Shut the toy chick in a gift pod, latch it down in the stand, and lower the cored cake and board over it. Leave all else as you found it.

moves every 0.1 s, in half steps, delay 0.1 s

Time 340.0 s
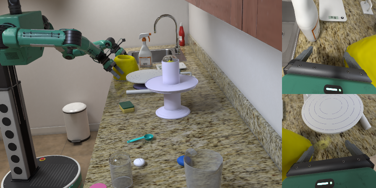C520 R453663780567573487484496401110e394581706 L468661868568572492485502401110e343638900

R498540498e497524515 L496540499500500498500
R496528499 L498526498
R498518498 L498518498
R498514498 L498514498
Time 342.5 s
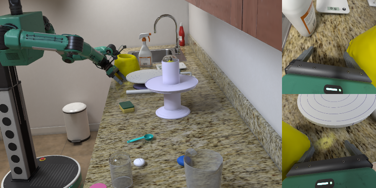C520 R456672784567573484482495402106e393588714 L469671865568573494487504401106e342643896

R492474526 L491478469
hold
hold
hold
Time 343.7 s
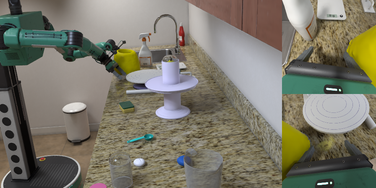C520 R456662784567572483482494402106e394581712 L469661864568573494487504401106e345640898

R521402503514496497500 L525404447
R531404499 L534406441487508499500
R538408494512496497500 L541410437
R543412490 L544414433489508498500
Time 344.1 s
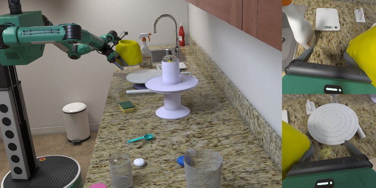C520 R462645779567573483480495402106e394571707 L476643859568573493486504401106e357635895

R548412487511496495500e498462480 L550418429
R550418485e496464482 L553422427489508498500
R551420482513496495500 L555424424
R553424480 L556428422489508498500
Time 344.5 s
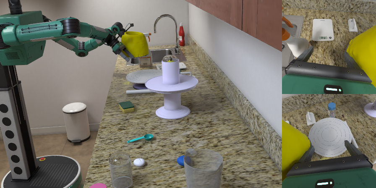C520 R473630770566572481479494402106e394562702 L488628850568573493485504401106e373630887

R556426477511496495500 L558428419
R554432478511496495500 L556432420489510498500
R554432478511496495500 L557432417
R554432476511496495500 L555434418
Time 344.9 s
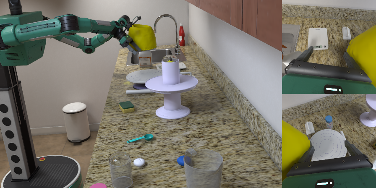C520 R488616758566573480477494403106e393557698 L504615838568573491483504402106e392618872

R554432474 L555434414489508496500
R553434472511496495500 L554434412
R551434470511496495500 L552432411489508498500e550424431
R549434471511496495500 L549432409489508498500e546416432
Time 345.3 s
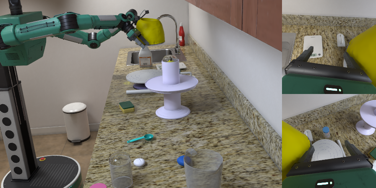C520 R502605746565573479476494403106e393555698 L518604826567573490482504402106e404604859

R543434472 L543430410489508496500e545412435
R537438473 L538434414e536418432
R527442482511494493500 L525436421
R516450490 L513444429
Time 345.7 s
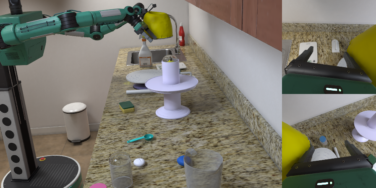C520 R511596735565573479475494403107e393554700 L529595815567573489481503402106e410591850

R507460503 L503456442
R501468514 L498464453
R497478523509494496500
hold
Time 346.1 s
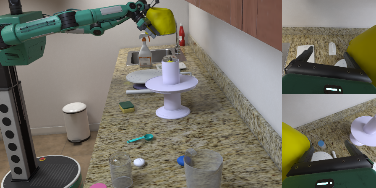C520 R515590729565573479475495403107e392553701 L533589809568573489481503402106e412583843

R492486530
hold
hold
hold
B501500499
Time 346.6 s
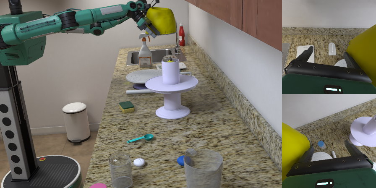C520 R515590728565573479474495404107e393553702 L533589809568573489481503402106e412583843

B502499497
B503498495
B504497493
B505496491
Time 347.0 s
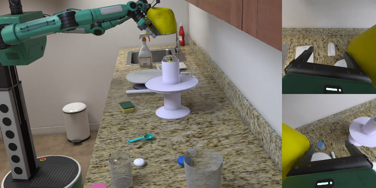C520 R516589726565573478473494404107e393553701 L534589806568573488480503402106e413583841

B506495490
B507495489
B508495487
B508494486
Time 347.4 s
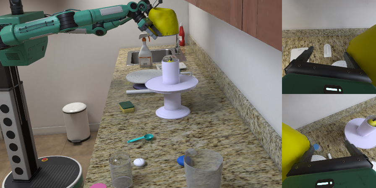C520 R516589713564573475470495405107e393553693 L538589793567573486476503403106e419583833

B508494486
B508494487
B508494487
B508494487
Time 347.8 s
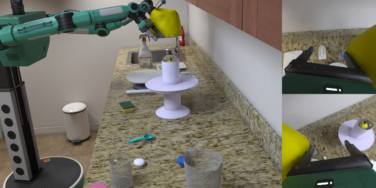C520 R517590702563573473466495406107e392553687 L541589781567573483473503404106e423583826

B507495488
B506496489
B505497491
B504497493
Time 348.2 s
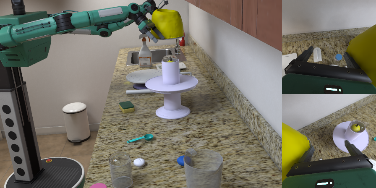C520 R517590690562573471462495407107e392553680 L544589768566573481469503405106e429583817

B503497495
B502498496
hold
B501500499
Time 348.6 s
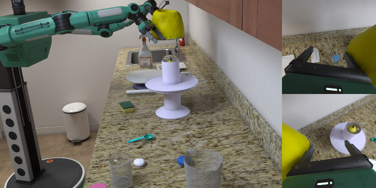C520 R516590687562573470461495408107e391553677 L545589764566573480468503405106e430583815

B502499497
B503498495
B504497493
B506496491
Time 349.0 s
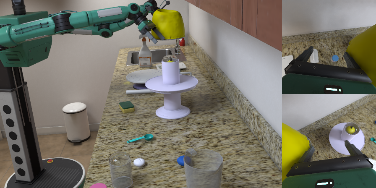C520 R516589684561573469460494408107e391553676 L546589761565573479467503406106e431583813

B507495489
B507495488
R497486531509494494500 B507495487
B508494487
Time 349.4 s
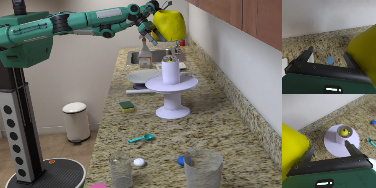C520 R516590673560573467457495410107e390553670 L548589749565573477463503407106e435583805

B508494487
B508494487
B508495486
B508495487
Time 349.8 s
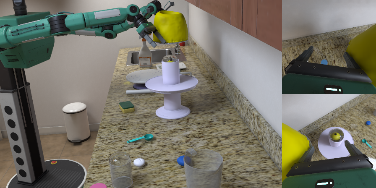C520 R514589661559573464453495412107e389553663 L549589735564573474460503409106e439583796

B507495489
B506496491
B505497492
B503497493
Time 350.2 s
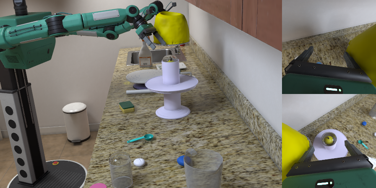C520 R513590651558573463450495413107e388553657 L551589724563573472457503410106e442583789

B502498496
B501499498
hold
B501499497
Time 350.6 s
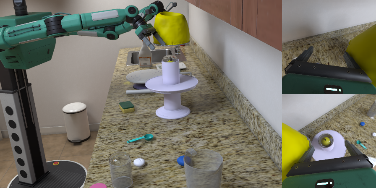C520 R512589647557573462449494414107e387553654 L551589720562573471456503410106e443583785

B503498495
B505497493
B506496492
B506496490
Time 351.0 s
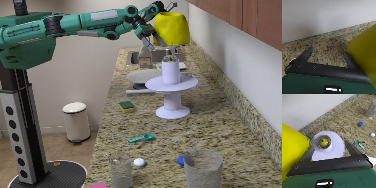C520 R511589641556573461448494415107e386553651 L551589713562573470454503411106e445583780

B507495488
B507495487
L478480474490506502500 B508494487
B508494486
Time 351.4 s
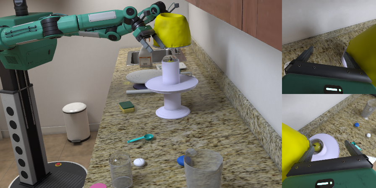C520 R509589630555573458444494417107e384553644 L551589701560573468450503413106e448583771

B508494487
B508495487
B507495488
B506495489
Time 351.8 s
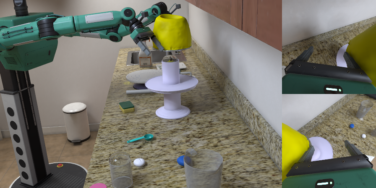C520 R506590618553573456441495419106e382553638 L551589687559573465447503416106e451583762

B506496490
B505497492
B503497494
B502498497
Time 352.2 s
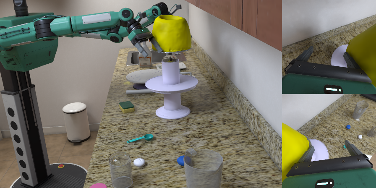C520 R504589611552573455439495421107e381553634 L551589679558573464445503417106e452583757

hold
hold
hold
hold
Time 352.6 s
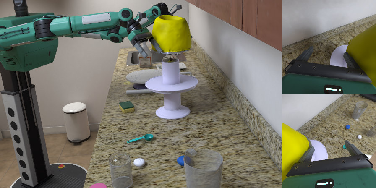C520 R504589610552573455439494421107e380553633 L551589678558573464444503417106e452583756

hold
hold
R501494533 L474488477
R500504535 L473496479
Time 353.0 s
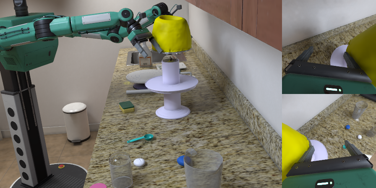C520 R504590610552573455439494421106e380553633 L551589678558573464444503417106e452583756

R498514537 L471510482
R496522538 L469518482
R500526535 L473520479
R503524532 L476518477
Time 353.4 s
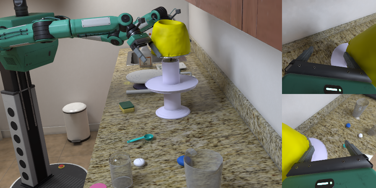C520 R502596612552572455439494421106e379554630 L549596679558573464444503417106e452587758

R503516530 L476510475
R503506532 L476502475
R505496532
L476484477
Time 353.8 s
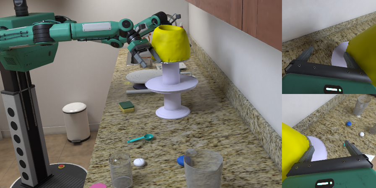C520 R502602612552573455439494421107e379557629 L549601679558573464444503417106e452591760

hold
hold
hold
R505492530 L478486474
R505498530 L478492474
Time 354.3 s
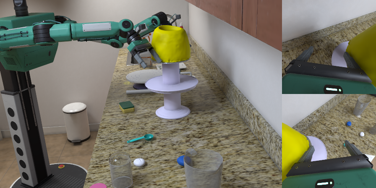C520 R502602612552572455439494421106e379558629 L549601679558573464445503417106e452592760

R505502530 L478496474
R505500530 L478496474
R505494532
hold
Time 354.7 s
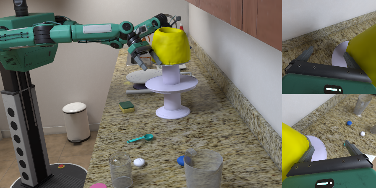C520 R502605612552573455439494421107e379559629 L549604679558573464445503417106e452593760

hold
hold
hold
R505494530 L478488474
R505504530 L478498474
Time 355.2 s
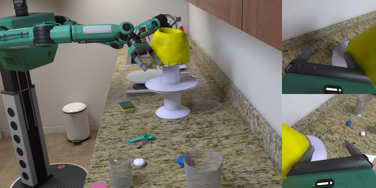C520 R502606612552573455439494421107e379559629 L549605679558573464444503417106e452593760

R505518532 L478514474
R505534532 L478528474
R507546531 L478542476
R507548531 L480544476
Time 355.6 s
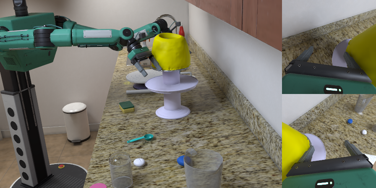C520 R502615612552573455439494421106e379564629 L549614679558573464444503417106e451598761

R505548534 L478544476
R505544534 L478540476e485526481
R505534534 L479530478
R505524534 L478522476
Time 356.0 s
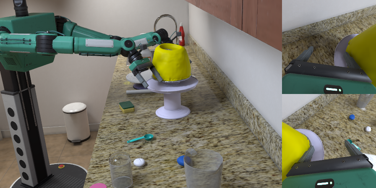C520 R502627612552573455439494421106e380571630 L549626679558573464444503417107e449604761

R505516534 L478512476
R507512533 L478508476
R507506533 L480502476
R507502533 L481500478
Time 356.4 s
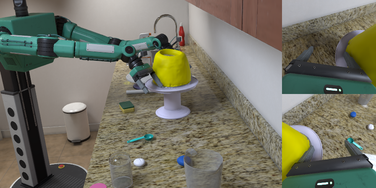C520 R502632612552573455439494421106e380573630 L549632679558573464444503417106e448606761

R505496534
hold
L480494476
hold
hold
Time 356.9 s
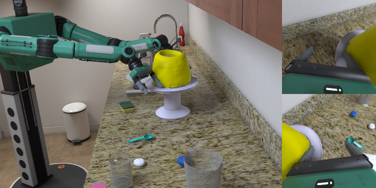C520 R502633612553572455439495421106e380574630 L549632679558572463445502417106e448607761

R504490526 L486490483
R498486519 L490486492
R490478508 L497478503
R483468498 L497468513
R474452494 L485458526
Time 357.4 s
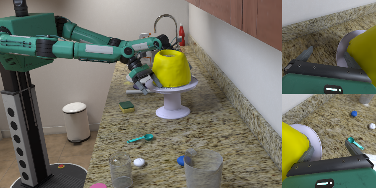C520 R501633612553572457440496420109e379573628 L550632680557573462443501418109e448606762

R466448487 L472460539
R460442495 L463460547
R452436505 L461456554
R443436513 L463454562500498500500
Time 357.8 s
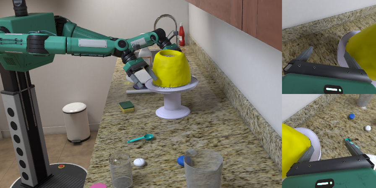C520 R494620610556572459441499419110e370563615 L544622689557572460443499418110e449609776

R437440520 L466454567e496512554
R438454524 L471462564498496500500
R444468525 L478470556
R459484519e485480489 L486478540500496500500
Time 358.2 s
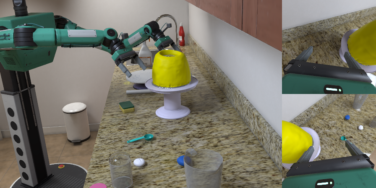C520 R482609615556572459441499419110e363556608 L538614701557571460444499417110e448612786

R476492513e493486497 L491486525
R487496507 L494494510
hold
hold
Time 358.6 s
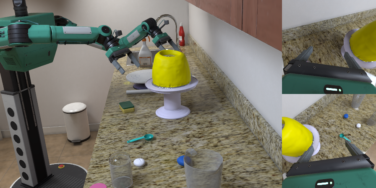C520 R477607618556572459441499419110e360553606 L536611707558571461446499416110e448612792

L496496501
hold
hold
L496494509
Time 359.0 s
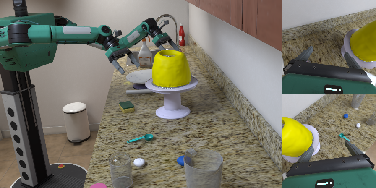C520 R477607618556572459441499419110e360553606 L536611708558572461446499416110e448612792

L494490520500498498500
L488482540
L484476557500496498500
L483470578500494498500
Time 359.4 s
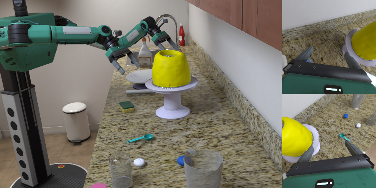C520 R477607618556572459441499419110e360553606 L535608716560571462447499415110e447612799

L483470590500494500500
L483470598500494500500
L483472598500494498500
L485472598500492498500
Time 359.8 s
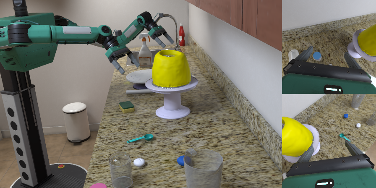C520 R477607618556572459441499419110e360553606 L531602737562570465451499413110e443611816

L485474600500492498500
L485476600500494500500
L485478600500494500500e469486564
L485480600500492498500e465486565
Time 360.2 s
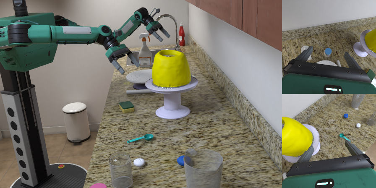C520 R477607618556572459441499419110e360553606 L529597756564569467455499411110e439608829

L485482600500492498500e462480568
L484482602500494498500e458474569
L484484602500494500500
L482488600500492500500
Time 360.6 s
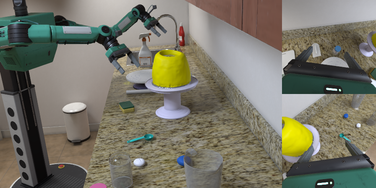C520 R477607618556572459441499419110e360553606 L527594779567568470460499408110e429603846

L482488600500492498500e447470563
L480488601500494498500e449488548
L479492599500494498500e459518526
R498498498 L477494599500492500500e463542510
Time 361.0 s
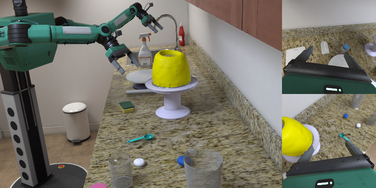C520 R477607618556572459441499419110e360553606 L523591804570567474465499406110e415599861

L475496600500492500500
L473498600502492498500
L471500601502492498500
L467500602500492500500
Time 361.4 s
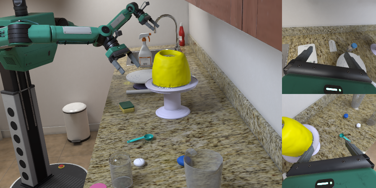C520 R477607618556572459441499419110e360553606 L519591823572566477470500405110e409608862

L465502600500492500500
L462504597500492500500
L460508595500492500500
L455510594500492498500
